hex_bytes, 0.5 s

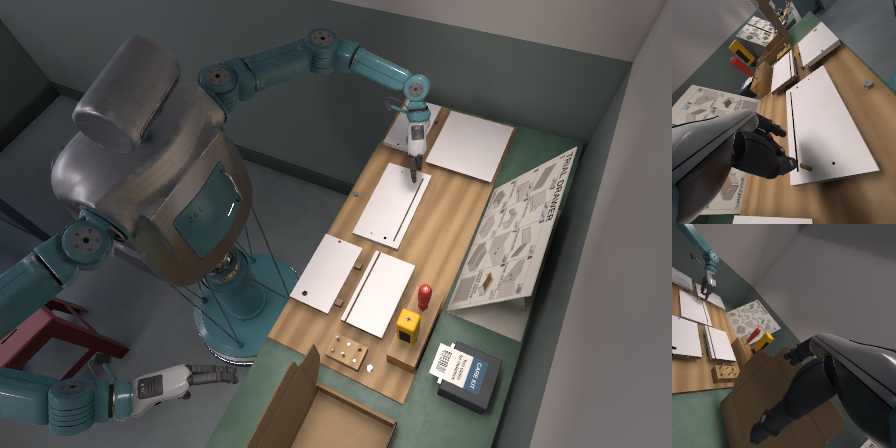R -336 864 187, 41 91 10, 88 -42 22, 96, tips 15 -12 123, 21 106 124, 4 106 125. L 120 1082 849, 7 100 0, 3 0 100, 18, tips 16 -42 124, 23 -100 126, 6 -50 125. Base. Camera 1172, -9 85 52, 99 11 0

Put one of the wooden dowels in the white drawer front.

800800800800800800000800800800800800800800800800800800800800800800DF57E789184C7FF8167EF80D7B3833800800800
